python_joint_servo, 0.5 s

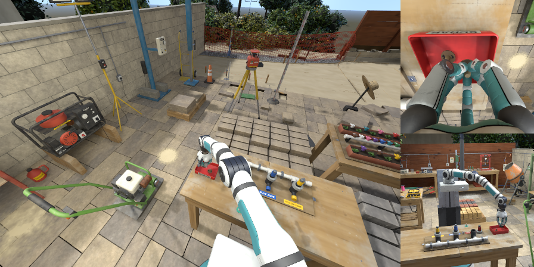R joints -38 82 43 0 55 2, 621 440 58, 0 0 -100, 81 58 0, 7, tips 0 -10 146, 10 -3 145, 7 9 146, -7 10 145, -11 -3 146. Torso joints 893. Base. Camera 19 222 981, 67 28 -69, 39 -92 0
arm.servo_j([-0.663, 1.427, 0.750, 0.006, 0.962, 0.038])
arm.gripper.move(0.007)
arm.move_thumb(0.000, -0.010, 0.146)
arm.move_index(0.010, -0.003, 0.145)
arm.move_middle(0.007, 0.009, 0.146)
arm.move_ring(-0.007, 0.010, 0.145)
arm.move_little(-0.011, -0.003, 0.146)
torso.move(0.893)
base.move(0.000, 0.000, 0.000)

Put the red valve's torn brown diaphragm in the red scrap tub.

arm.servo_j([-0.662, 1.546, 0.631, 0.005, 0.960, 0.037])
arm.gripper.move(0.000)
arm.move_thumb(0.000, -0.011, 0.146)
arm.move_middle(0.007, 0.010, 0.146)
arm.move_ring(-0.007, 0.011, 0.145)
arm.move_little(-0.012, -0.004, 0.146)
